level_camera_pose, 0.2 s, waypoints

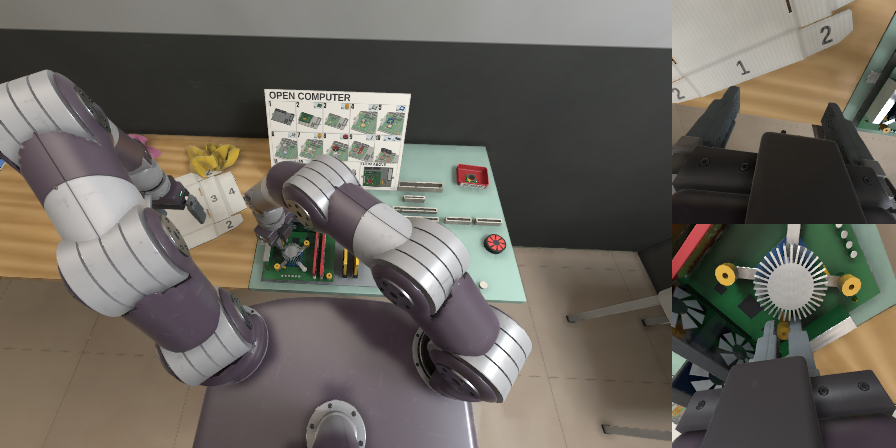R -159 761 362, 1 100 -1, -53 0 -85, 15. L -399 653 383, 0 100 1, 100 0 -5, 94. Base. Camera 805, 0 88 48, 100 0 0
R460690341501600499447500415015 L400663346500600501600500495094 B500500500

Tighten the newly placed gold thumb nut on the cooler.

R460690340501600499456500410030
